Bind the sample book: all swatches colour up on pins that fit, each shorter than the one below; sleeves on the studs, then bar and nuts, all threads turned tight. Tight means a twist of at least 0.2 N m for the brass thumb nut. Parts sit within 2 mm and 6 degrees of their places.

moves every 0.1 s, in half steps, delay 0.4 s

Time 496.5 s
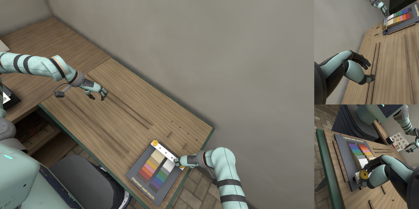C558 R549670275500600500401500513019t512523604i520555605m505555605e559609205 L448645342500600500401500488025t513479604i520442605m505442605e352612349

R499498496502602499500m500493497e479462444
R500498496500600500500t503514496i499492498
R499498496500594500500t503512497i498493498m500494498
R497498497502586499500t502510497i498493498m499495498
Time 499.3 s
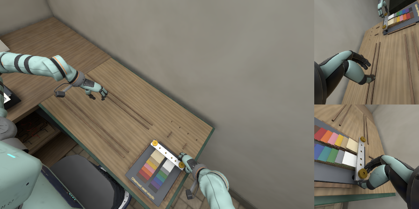C558 R550670275500600499455501589035t513518604i517570606m505562605e554600187 L448645342500600500401500488025t513479604i520442605m505442605e352612349

R501498502497456499500t500504500m500496500
Rt500501500i500499500m500499500
Rt501506499i499496500m500496499
Rt501512496i499493499m500494497
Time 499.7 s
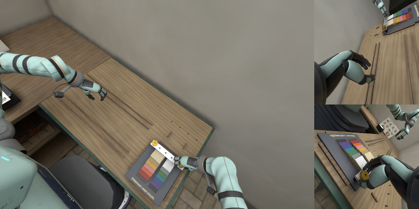C558 R549670274500600501405499532028t513520604i520563605m505558605e558606201 L448645342500600500401500488025t513479604i520442605m505442605e352612348

Rt501509497i499495499m500495498
R499498498500504500500t501510497i500496499m500494498
R499498496500540500500t501510497m500493498
R498498494499580498500t501508498i500498500m500494498
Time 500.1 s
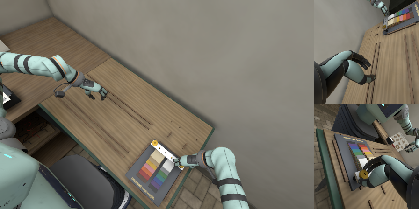C558 R549670275500600500401500513024t513523604i520562605m505557605e559607206 L448645342500600500401500488025t513479604i520442605m505442605e352612348

R498496494500598500500t501510497i500497500m500494498
R498496494502604499500t502512496m499493497
R498498494502604499500t503514496i499496499m499492497
R498498494500604500500i499495499
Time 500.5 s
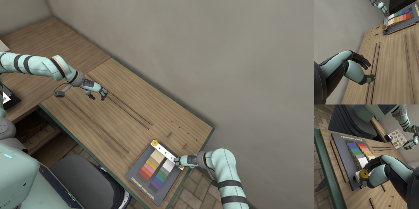C558 R549670275500600500403500526019t513525603i520558604m505556605e559607203 L448645342500600500401500488025t513479604i520442605m505442605e352612348

R497498497500596500500t503515496i499493499m500489497
R495498498502584499500t502514496
R495498498502582499500i499493498
R495498498503586501500
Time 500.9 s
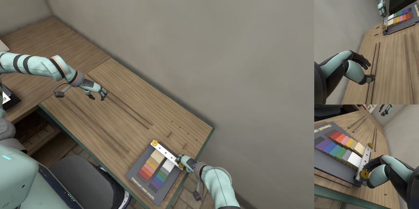C558 R549670274501600499448501585019t512526603i520558605m505556605e555601188 L448645342500600500401500488025t513479604i520442605m505442605e352612348

R495498498502590499500e512510523
R496498500502596499500
R496498501502602499500t501511496i499495499m500492497
R496498501499604498500t500504499i500498500m500498499
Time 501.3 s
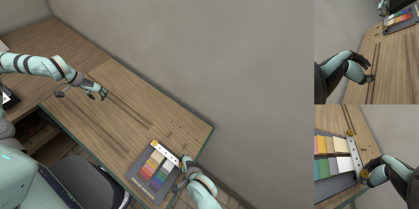C558 R549670274500600498513502599018t513526604i520558605m505556605e553597184 L448645342500600500401500488025t513479604i520442605m505442605e352612349

R496496501499596498500t499500500i500501500m500501500e519514596
R499496503499560498500t500499500i500502500m500502500
R501496502499514498500t500499500i500502500m500502500
R499498498499460498500t502499500i500503500m500503500
